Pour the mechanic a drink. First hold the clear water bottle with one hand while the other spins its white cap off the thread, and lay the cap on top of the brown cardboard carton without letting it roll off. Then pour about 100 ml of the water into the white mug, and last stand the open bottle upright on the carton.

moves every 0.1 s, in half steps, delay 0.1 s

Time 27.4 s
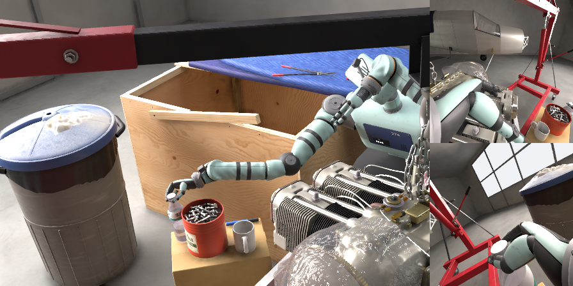C528 R423776658450533420415500553010t516521603i514548603m505541554e539770689 L572690623435571526537500593081t513510603i518411604m503411605e661696595

hold
hold
Rt504546470m500498500
R503492503
R501488503
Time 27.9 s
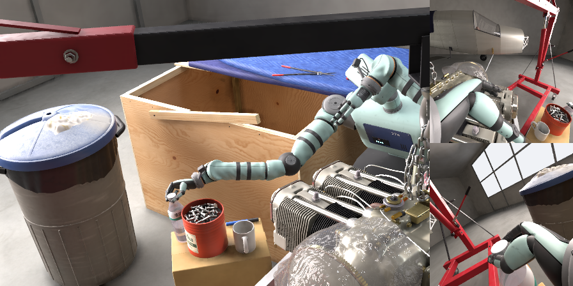C528 R423776658450533420415500553009t516522603i514547603m505540553e538770689 L572690623435571526537500593081t513510603i518411604m503411605e661696595

R501482503
R501474504
R498462506
R495450507
R495440509
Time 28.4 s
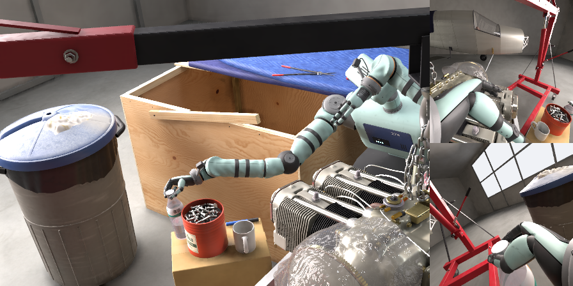C528 R422770658450533420415500553008t517522603i514547603m505539551e537765689 L572690623435571526537500593081t513510603i518411604m503411605e661696595

R495430509
R495424507
R497418508t501546470
R501416504
R501414504
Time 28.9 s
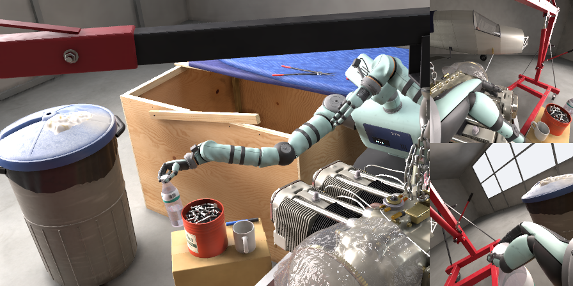C528 R420754660450533420415500553007t518522603i514546603m505539550e534756688 L572690623435571526537500593081t513510603i518411604m503411605e661696595

R503412503
R508410503
R518416502500496500500
R534428506500494500500
R554442509500490500500e526478465
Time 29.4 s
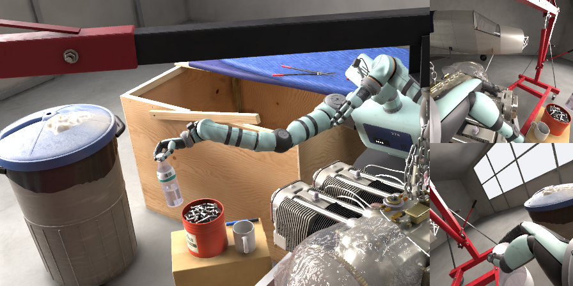C528 R421729660451533419414500552007t518522603i514546603m505539550e533740686 L572690623435571526537500593081t513510603i518411604m503411605e661696595

R574456512500484500500t500546470i509462468
R589468513500482500500
R597472514500480500500
R594476515501480498500
R583480513501482498500
